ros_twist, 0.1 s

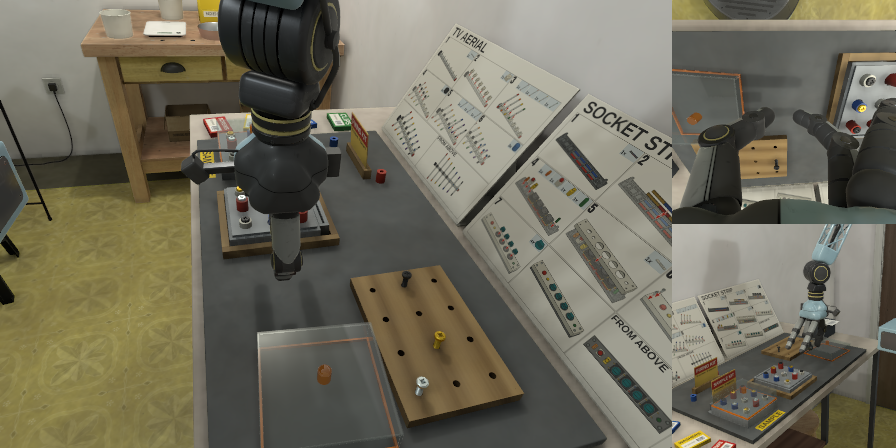R 465 178 112, 0 6 -100, -2 100 6, 24, tips 0 -25 176, 30 122 159, 0 22 178, -30 125 157. Camera 434 -233 483, 19 77 -61, 98 -18 7

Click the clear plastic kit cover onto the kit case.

twist: {linear: {x: 0.037, y: -0.167, z: 0.000}, angular: {x: 0.00, y: 0.06, z: -0.70}}
gripper: {position: 0.024}
thumb: {thumb_x: 0.000, thumb_y: 0.000, thumb_z: 0.000}
index: {index_x: 0.000, index_y: 0.000, index_z: 0.000}
middle: {middle_x: 0.000, middle_y: 0.000, middle_z: 0.000}
ring: {ring_x: 0.000, ring_y: 0.000, ring_z: 0.000}
